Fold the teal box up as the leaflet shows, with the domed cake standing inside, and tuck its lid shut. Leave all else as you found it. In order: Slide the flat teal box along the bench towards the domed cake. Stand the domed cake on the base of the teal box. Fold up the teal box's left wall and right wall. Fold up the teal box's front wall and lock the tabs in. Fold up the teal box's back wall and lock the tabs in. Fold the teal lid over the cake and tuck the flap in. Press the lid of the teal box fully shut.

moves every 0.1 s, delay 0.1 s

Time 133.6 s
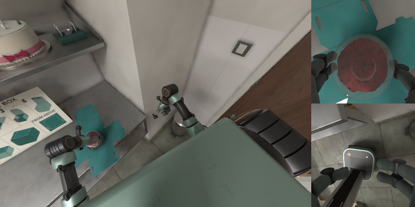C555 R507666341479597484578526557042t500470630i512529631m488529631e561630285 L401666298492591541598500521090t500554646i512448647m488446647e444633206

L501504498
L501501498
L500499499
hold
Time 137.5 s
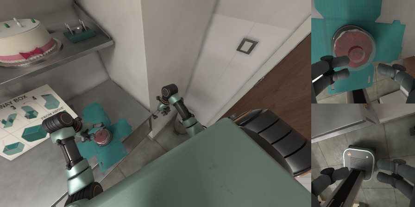C555 R506666340479597484578526557042t500470630i512529631m488529631e563631286 L414655303520597517577474559042t500530629i512471631m488471630e442629231

B501563500
B500561500
B500557501
B500550501
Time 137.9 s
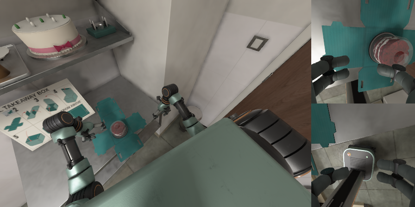C555 R508666341479597484578526557042t500470630i512529631m488529631e565630287 L415655303520597517577474559042t500530629i512471631m488471630e444629232

B500541500
B500528500
B500516500
hold
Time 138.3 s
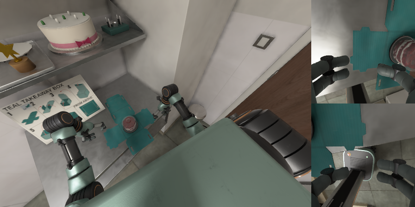C555 R508666341480597485578525557042t500470630i512529631m488529631e564630287 L416655304521596517576473559042t500530629i512471631m488471630e444629232

hold
hold
hold
hold
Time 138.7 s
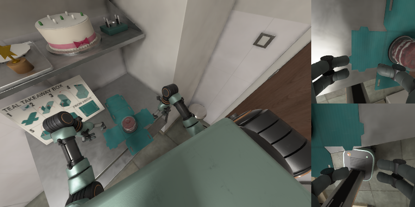C555 R507666340479596484578526557042t500470630i512529631m488529631e560630285 L415655303520597516577474559042t500530629i512471631m488471630e440629230

hold
hold
hold
hold
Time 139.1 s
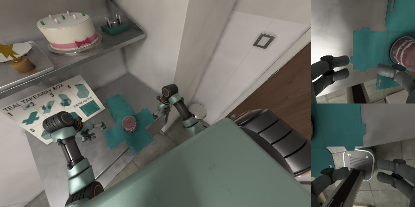C555 R507666341479597484578526557042t500470630i512529631m488529631e562630285 L415655303520597517577474559042t500530629i512471631m488471630e441629231

R491504508 L501511499
R479510517 L502524500
R470513523500499500500 L502532500
R467515526 L501534501
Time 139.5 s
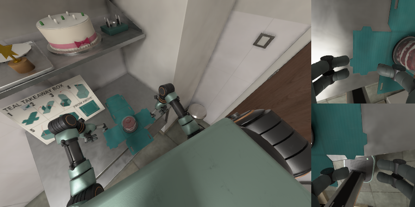C555 R501669346479596484578526557042t500470630i512529631m488529631e555630288 L415662304520597516577474559042t500530629i512471631m488471630e442630229

R469514525501499500500 L502533500500500500500
R474513521 L503528500
R481515514 L503523500500500500500
R488517508 L503520500
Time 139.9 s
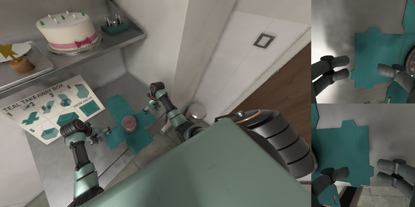C555 R489676356480597484577526558042t500470630i512529631m488529631e541627295 L417676304520597516577474559042t500530629i512471631m488471630e444631226

R494515503 L502515500
R498512500 L502511499
R500506498 L501505499
hold
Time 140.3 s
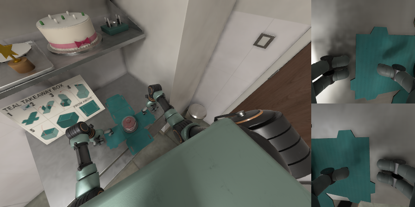C555 R486682357480597484577526559042t500470630i512529630m488529630e537626297 L417682304520597516577474559041t500530629i512472630m488471630e445631226

Li500499500
hold
R500501498 L501500500
R496501496i500501501m500501501 L504500502
R492501493 L508500504
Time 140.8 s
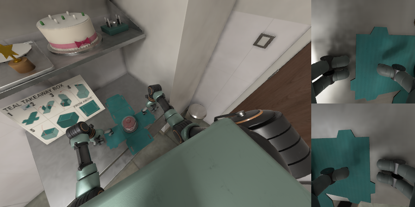C555 R485682357480597485577525559042t500470630i512529630m488529630e537626297 L417682305520597516577475559041t500530629i512471630m488471630e445631226

R491501492 L509500505i500499501m500500501
R493500493i500501501m500501501 L507499504
R496496495 L505495502
R497492496499499501500i500501501 L504491501m500500501
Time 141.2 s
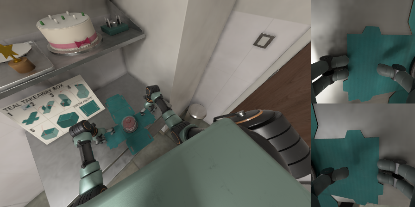C555 R482682355480597485577525559044t500469630i512530631m488530631e534626295 L420682307520597516577475559043t500530629i512470631m488470631e447630228

R497486496i500499500 L503486501
R497483495 L503483501
R496486492500502501500i500497499m500497499 L500486501500501500500i500503499m500503499
R496492489500503501500i500496499m500496499 L496491500500503500500m500504499
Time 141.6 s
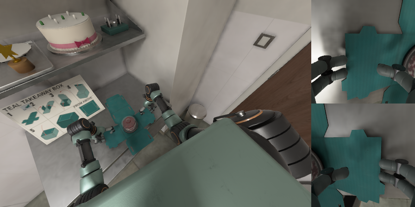C555 R482677354480597485577526559046t500469630i512532632m488532632e534626294 L420677307520597516577475559045t500530629i512468632m488468632e448630229

R494495487499504500500i500495499m500495499 L493493500500504499500i500504499m500505499
R493495485499505500500 L491494500501505499500i500504499
R493494484500505500500i500494498m500494498 L491495500501505500500i500505499m500505499
R493495484500505501500m500493498 L492494500500505500500m500506498
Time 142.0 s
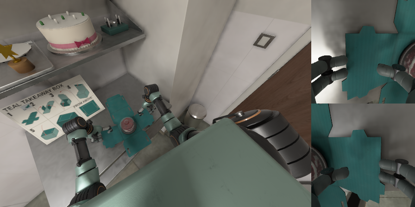C555 R480675349479597486581525554046t500470630i512532632m488532632e533627290 L416675306521597514580475554044t500530629i512469631m488468631e444630230

R493495485499504501500i500493498 L494494501500505499500i500505498
R493494487499503501500m500493498 L496493501501504499500i500505498m500506498
R492488490498502503500i500493498 L503488502502502497500i500505498
R490483491496501506500 L508482504503501494500i500505499m500506499
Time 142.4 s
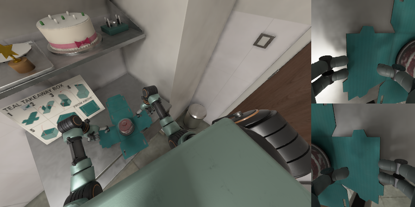C555 R478672345478597487583526549044t500470630i512531631m488531630e531628285 L413672307522597513583474549043t500530629i512470630m488470630e440629231

R489481491495500508500i500493499m500493499 L511480506504500492500i500505499
R491485492495500509500i500493499 L510484505505500492500
R500495498 L500494499503501494500i500505500
R510505503i500495500 L490504494
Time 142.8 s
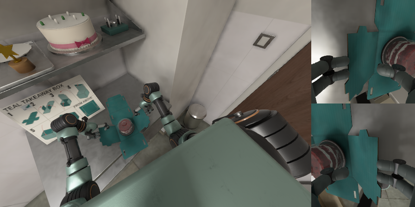C555 R475664344468593483580536547041t500469630i512527629m488527629e532628287 L416665309531593519581464547040t500530629i512472630m488472629e437629231

R515515506498500502500 L485514491501500498500i500502500
R516523507i500503501m500503501 L485523490i500497501m500497501
R511530504499500502500i500505501m500505501 L491530493502500498500m500496501
R505531501499500502500i500505501 L497530497502500498500m500496501
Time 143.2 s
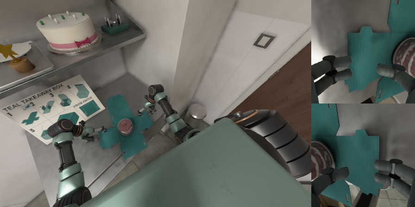C555 R481673346467592480580539546039t500470630i512525630m488525630e540629289 L410673305533592519580461546039t500530629i512474630m488474630e431629226

R502520499 L500520498i500498500
L500506499
hold
hold
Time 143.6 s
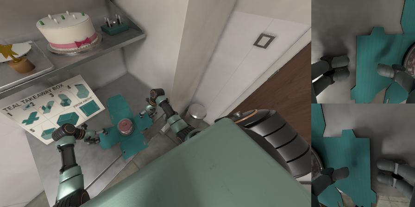C555 R482680346465591479579541546042t500470630i512529630m488529630e542629289 L410680305535591520579459546041t500530629i512471630m488471631e431629224

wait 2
R493498496498500505500 L507498503502500496500
R487494492495500510500 L514495506505500491500
R487479492493500513500 L514479506507500487500
R490464493492500515500 L512463505508500485500
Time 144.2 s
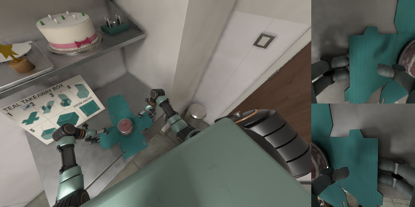C555 R478679345459588476576548544042t500470630i512529630m488529630e542629289 L413679306541588524576453544041t500530629i512471630m488471631e430629224

R488460492492500516500 L513459506509500484500
R485463490491500516500 L516463508509500483500
R481470489491499516500 L519470510509500483500
R480477488491500516500 L521477511509500484500
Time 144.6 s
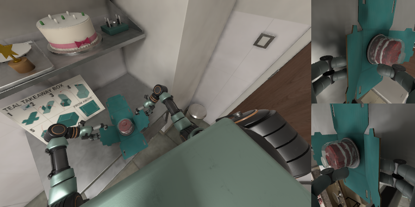C555 R472663341441573466563569536043t500470630i512529630m488529630e546629292 L419663310559573535563431537042t500530629i512471630m488471631e426628222

R480486488491500516500 L521486510509500485500
R483494489492500515500 L519493509508500485500
R486498491492500515500 L516498507508500485500
R489502493493500514500 L512502505508499486500
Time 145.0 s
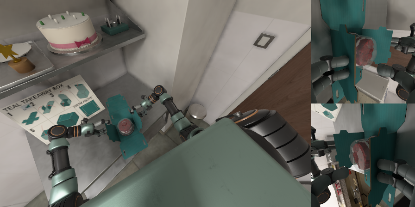C555 R463656336426552457545586526043t500470630i512529630m488529630e545629291 L428656315574552543545415526042t500530629i512471630m488471631e427629222

R492504495493500513500 L508504503507499487500
R496504496493500512500 L505504502507500488500
R498504498494500511500 L503505501507500489500
R500504499495500510500 L502504500505500491500
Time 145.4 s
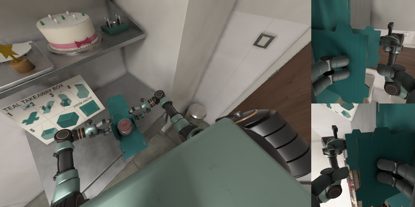C555 R460657334418531452527595515043t500470630i512529630m488529630e545629292 L432657317582531548527405516042t500530629i512471630m488471631e427629223

R501502499497501506500 L501502499503500495500
Ri500500501 L500500499
R501499499500500500500
L501499499500500500500
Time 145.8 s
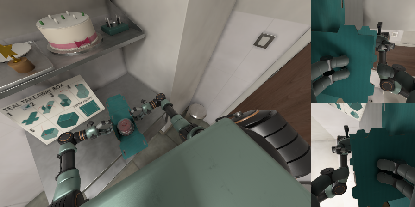C555 R459658333415521451518598510043t500470630i512529630m488529630e545628293 L432658317584521550518402511042t500530629i512471630m488471631e426628223

R500500499 L501499499
R501499499501500501500t500497501i500504501m500504502 L501500499
R507496498506498504500t500494507i500515513m500512513 L502504497500500499500
R514493498512496508500t500483515i500525517m500519516 L503507496
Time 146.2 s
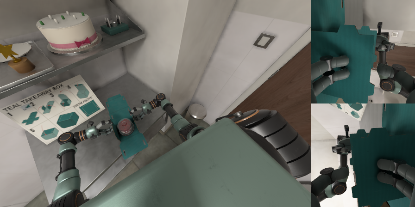C555 R460658333415520451516598512046t500468630i512531632m488531632e545628293 L432658317584521550518402511042t500530629i512471630m488471631e426628224

R517491499514495510500t500477514i500532513m500523512 L503507497
R517491499514495511500t500472508i500534503m500525505 L502505498
R515493497514495510500t500477502i500527497m500522501 L501503499
R514495495514495509500t500484499i500513497 L500503499t500499500
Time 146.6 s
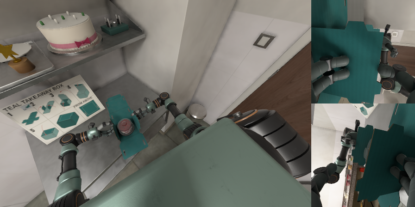C555 R467655333416518449500594533109t500440647i512571647m488561647e550629293 L433661317584520550517402511043t500531629i512471630m488471630e426628224

R514498494515495509500i500498500m500508499
R513499493515495509500t500495500i500492502 Li500503499m500503499
R512501491515495508500t500498500m500501500 Lt500493498i500506498m500506498
R512503490516496507500i500495501m500499500 Lt500489497i500509497m500509497
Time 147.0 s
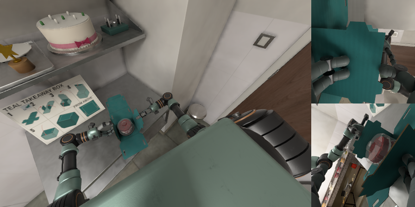C555 R473654331417518447484584552126t500428646i512574646m488572646e555629292 L433662317584520550517402510043t500533630i512472630m488472630e426628224

R511505489516496507500t500501500i500496500 Lt500490497i500506498m500506498
R510506489516496507500i500498500 L500502499500500500500t500499500i500495502m500495502
R510506489516496507500 L500503499
R509507489516497507500i500501500
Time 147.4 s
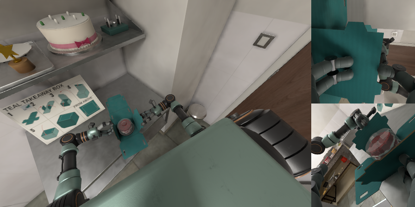C555 R477657327418522447472566570125t500428646i512570647m488570646e559630288 L432661317584520550517402510039t500532630i512475629m488476629e426628225

R508508490516497507500 Lt500497500
R509508489516497506500
R508508489517498506500 Lt500495499
R507509490516498507500 Lt500495499
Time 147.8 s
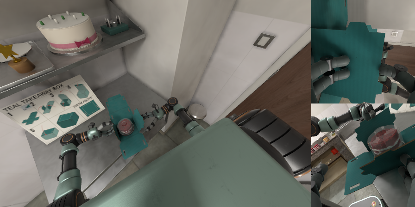C555 R481661322418526449463544582125t500428646i512571646m488570646e565630283 L432661317584520550517402510044t500533630i512471631m488472631e426628224

R507510491516498507500 Lt500495499
R507510492517499507500 Lt500495499
R506510491517499507500 Lt500494499
R505510491516499507500 Lm500499500
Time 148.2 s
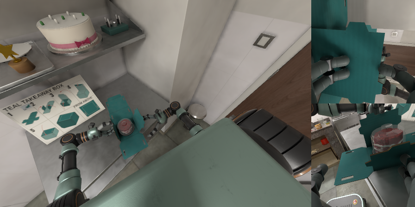C555 R484665319416529454458517589125t500428646i512571646m488570646e569631278 L432661317585520550517402510043t500532630i512471631m488471631e426628225

R505510492516499507500
R504511493517499508500 Lt500494498
R503511493516500509500
R502511494515500509500 Lt500494498
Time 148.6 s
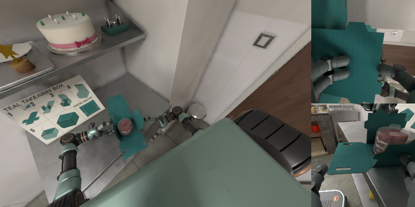C555 R486670316413529460456490589125t500428646i512571646m488570646e573630273 L432661317584520550517402510043t500531630i512471631m488471631e426628225

R501512495515500509500
R500511495515501509500 Lt500493498
R500511495515501510500
R500510496514501510500
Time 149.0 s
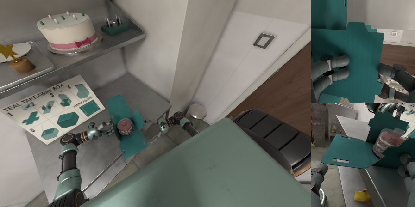C555 R487675314409524467460464584125t500428646i512571646m488570646e573630269 L432661317584520550517402510043t500531630i512471631m488470631e426628225

R500507498509500506500
hold
Lt500493498m500501500
hold
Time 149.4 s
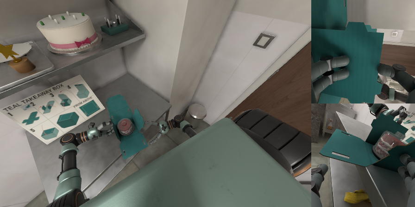C555 R486678314407520470464452580125t500428646i512571646m488570646e572631268 L432661317584520550517402510043t500531630i512471631m488470631e426628225

Ri500499500
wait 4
R491502494502503504500 L500502498t500492498
R483503489503506508500 L499503498
R481501487503506508500
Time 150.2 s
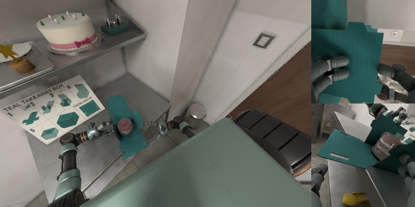C555 R484678312405516473468450580125t500428646i512571646m488571646e571631266 L432661317584520550517402510042t500530630i512471631m488471631e425628224

R482497489501505506500 L499503498
R485491494494505501500
R488485498487504496500
R492481502485504493500
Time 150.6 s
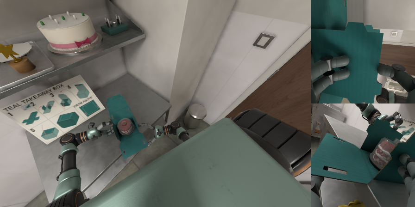C555 R477676309403511480477452585125t500428646i512570646m488571646e567632260 L432661317585520550517402510042t500530630i512471631m488471631e425628225

R493480504486504493500
R493480508486504491500i500501500 L500503498
R492482511487504490500
R491483514487503490500
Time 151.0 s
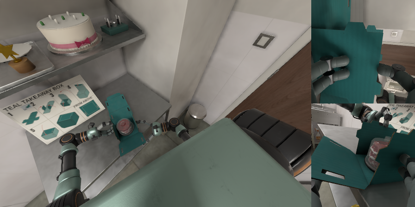C555 R474668312404520482478475594126t500428645i512571646m488571646e568631257 L432661317584520550517402510041t500530630i512471631m488471631e425628225

R489484516488502491500i500500501 Lm500499500
R489486518490502491500
R488488519491502491500 Lt500494497
R489491517493501491500i500499500
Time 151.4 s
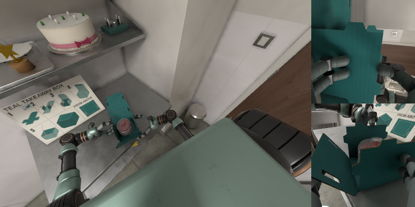C555 R469662319407531482479493597126t500428645i512572647m488571646e564632261 L432661317585520550517402510041t500530630i512471631m488471630e425628225

R490492517496501492500i500499500 Lt500494498
R491495514498501495500i500499500
R492497511498501497500
R493498510499501498500
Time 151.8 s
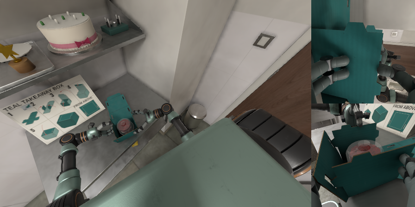C555 R465660326410538481480501598126t500428645i512571647m488571646e558633268 L432661317584520550517402510041t500530629i512471630m488471630e426628225

R494498510499501498500
R496499506i500500499
R499499502t500502501 L500502498
R501499498 L500497498
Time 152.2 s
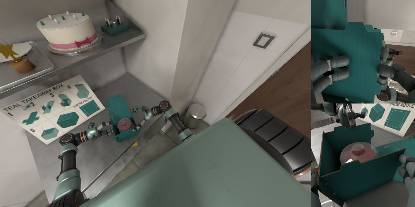C555 R463659329411540481481503598126t500426645i512570647m488571646e555633271 L432661317584520550517402510042t500530629i512471630m488471630e425628225

R502500496t500504501i500501500 L501493498t500495499
L501494499
R501499497t500503501 Lt500499500
Lt500503501
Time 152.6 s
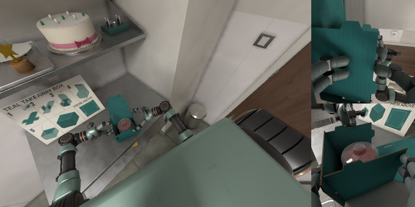C555 R463659328410540481481503598125t500429645i512571646m488571646e556633270 L432659317584520550517402511037t500525628i512471631m488470630e426628223

Rt500501501 Lt500505501
R501499500501500502500 L499498498t500508502i500496501m500497501
R501499500504499507500 L490495494499500502500t500510507i500493506m500492507
R501499500508498511500 L481492491498500504500t500508507i500492507m500493507
